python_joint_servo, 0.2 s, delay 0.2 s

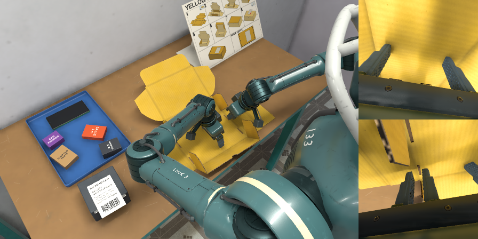R joints 72 38 -102 107 45 -66 79, 472 -134 43, 39 2 -92, -5 100 1, 16. L joints 69 15 -97 80 79 -59 -25, 454 -27 17, 0 -28 -96, 100 -1 0, 92. Torso joints 480. Base. Camera 3 415 879, 52 -34 -78, -55 -83 -1
right.servo_j([1.249, 0.669, -1.772, 1.860, 0.793, -1.157, 1.371])
right.gripper.move(0.016)
left.servo_j([1.204, 0.267, -1.699, 1.397, 1.373, -1.035, -0.430])
left.gripper.move(0.092)
torso.move(0.480)
base.move(0.000, 0.000, 0.000)

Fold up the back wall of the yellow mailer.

right.servo_j([1.329, 0.648, -1.743, 1.801, 0.927, -1.184, 1.304])
right.gripper.move(0.032)
left.servo_j([1.191, 0.263, -1.708, 1.377, 1.361, -1.025, -0.427])
torso.move(0.478)
